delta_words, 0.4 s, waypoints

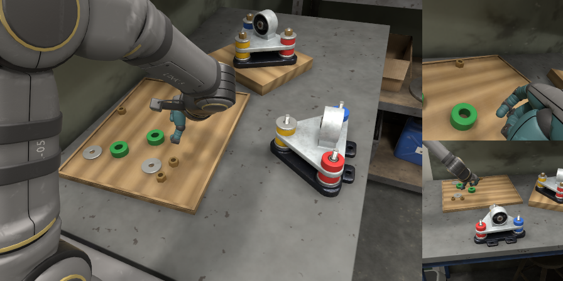R -109 447 529, -40 92 -4, -11 -1 99, 32, tips 13 8 91, 13 70 92, 5 36 62. Base. Camera 516, -4 67 74, 100 6 0

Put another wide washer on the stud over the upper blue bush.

R left 176 down 27 away 1 ccw 6t500500501i500500500m500500499 B500500500
